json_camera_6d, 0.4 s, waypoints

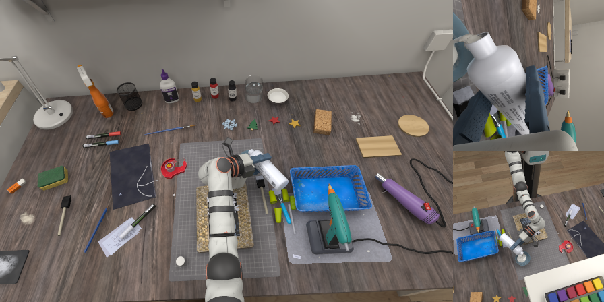R 133 24 872, 85 -19 48, 22 -72 -66, 48. Camera 847, -6 -56 -82
{"arm": {"position": [0.133, 0.024, 0.872], "rotation": [-0.475, -0.672, 0.569, 0.215, -0.715, -0.665], "gripper": 0.048}}

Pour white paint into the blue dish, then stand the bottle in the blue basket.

{"arm": {"position": [0.132, 0.022, 0.871], "rotation": [-0.473, -0.657, 0.587, 0.203, -0.729, -0.653], "gripper": 0.039}}
